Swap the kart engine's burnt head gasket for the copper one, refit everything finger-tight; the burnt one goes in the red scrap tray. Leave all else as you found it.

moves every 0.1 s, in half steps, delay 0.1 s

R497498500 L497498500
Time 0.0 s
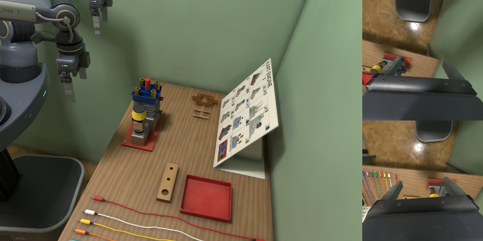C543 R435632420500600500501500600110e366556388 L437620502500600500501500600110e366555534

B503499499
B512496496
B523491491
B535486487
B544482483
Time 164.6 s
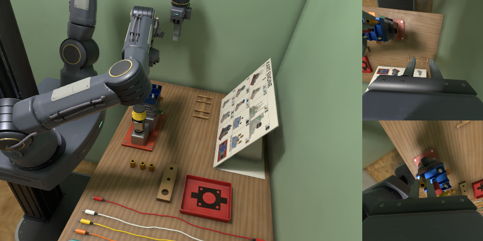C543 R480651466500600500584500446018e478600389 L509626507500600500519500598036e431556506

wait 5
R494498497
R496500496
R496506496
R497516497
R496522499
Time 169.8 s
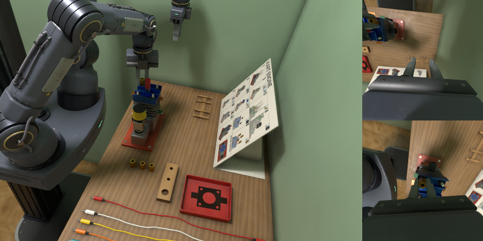C543 R479655466500600500599500510018e448567400 L509626507500600500519500598036e431555506

hold
hold
R497498497500492500500
R497498497500454500500
R497498497500414500500
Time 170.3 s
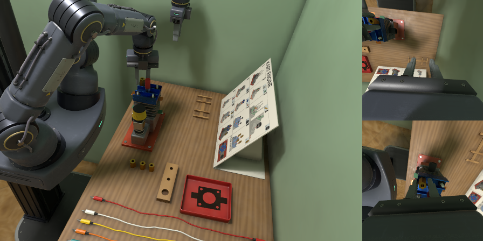C543 R479655466500600500599500515027e449568400 L509626507500600500519500598036e431555506

R497498500500392500500e531520482
R497500500500388500500
R499498499500390500500
R499498499500388500500
R499498499500388500500e532524483
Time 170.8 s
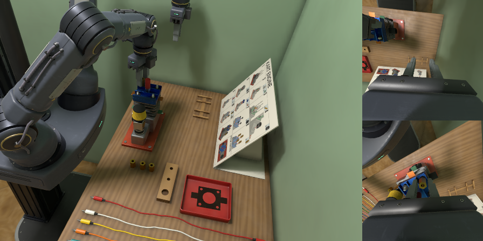C543 R479655466500600500545500589027e455572396 L509626507500600500519500598036e431555506

R499498499500386500500
R497498497500386500500
R496500499500386500500
R497500500500388500500e528528488
R497500500500386500500
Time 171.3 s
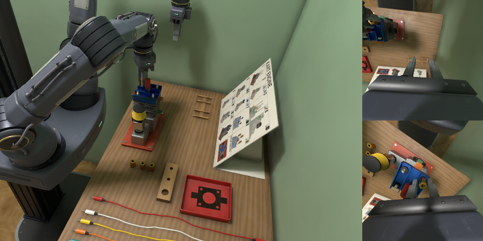C543 R479655466500600500448500585027e462577392 L509626507500600500519500598036e431555506

R499498499500388500500
R499498499500390500500e524528489
R499498499500388500500
R499498499500388500500
R496498499500390500500e521528495
